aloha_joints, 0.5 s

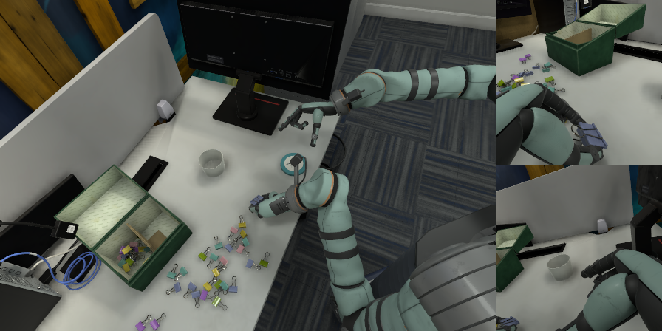R joints 83 12 -66 65 -91 31 -148, 519 245 127, -47 73 -50, 85 52 -4, 60, tips 12 -10 103, 12 87 104, 6 37 62. L joints 8 10 2 131 4 -125 153, 422 393 36, 62 20 -76, 32 -95 1, 15, tips 13 -20 104, 13 -56 106, 6 -38 53. Torso joints 166. Camera 111 457 676, 55 -10 -83, -33 -94 -11
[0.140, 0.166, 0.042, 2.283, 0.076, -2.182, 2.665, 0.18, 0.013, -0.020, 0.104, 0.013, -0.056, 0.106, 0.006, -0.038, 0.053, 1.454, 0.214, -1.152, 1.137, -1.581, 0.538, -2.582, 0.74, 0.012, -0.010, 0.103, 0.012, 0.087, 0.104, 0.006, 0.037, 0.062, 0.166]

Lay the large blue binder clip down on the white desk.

[0.152, 0.112, 0.051, 2.180, -0.025, -2.188, 2.747, 0.00, 0.014, -0.022, 0.103, 0.013, -0.054, 0.105, 0.006, -0.038, 0.056, 1.454, 0.214, -1.152, 1.137, -1.581, 0.537, -2.582, 0.74, 0.012, -0.010, 0.104, 0.012, 0.089, 0.104, 0.006, 0.037, 0.062, 0.166]
